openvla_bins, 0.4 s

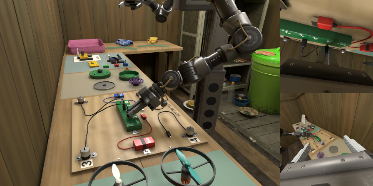R -75 -569 1274, -31 61 -73, -95 -18 25, 110. L -39 79 788, -78 62 1, 30 39 -87, 12. Base. Camera 449, 0 -91 -41

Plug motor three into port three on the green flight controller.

128 128 128 128 128 128 255 128 129 129 128 128 128 0 128 128 128
